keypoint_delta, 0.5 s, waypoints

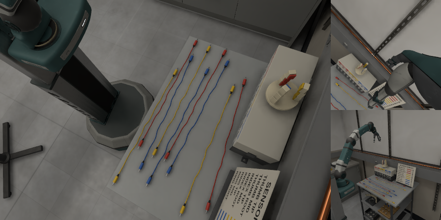R 70 271 307, 0 100 0, 94 0 -35, 96, tips 15 -12 123, 21 106 124, 4 106 125. Base. Camera 945, -13 94 31, 99 13 0

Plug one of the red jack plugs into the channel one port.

R500500500 B579501511
